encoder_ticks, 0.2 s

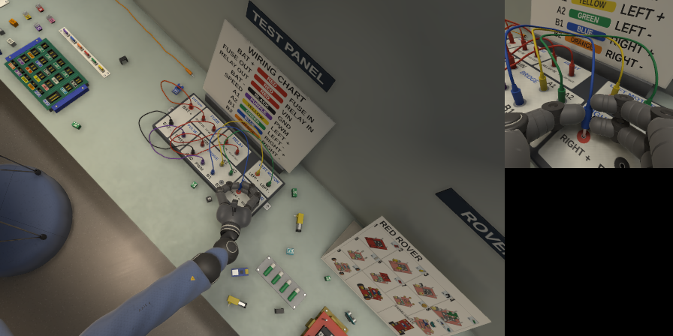R joints 65 70 -92 78 -5 31 154, 912 -558 67, 66 62 -42, 71 -70 9, 5, tips 0 -16 159, 15 11 160, -15 12 160. Torso joints 720. Base. Camera 619 -747 1277, 28 17 -94, 83 -53 15
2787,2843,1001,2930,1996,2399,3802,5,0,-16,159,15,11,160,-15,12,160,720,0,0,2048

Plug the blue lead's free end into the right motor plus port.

2782,2841,1002,2927,1999,2400,3801,0,0,-13,157,15,9,159,-15,9,159,720,0,0,2048
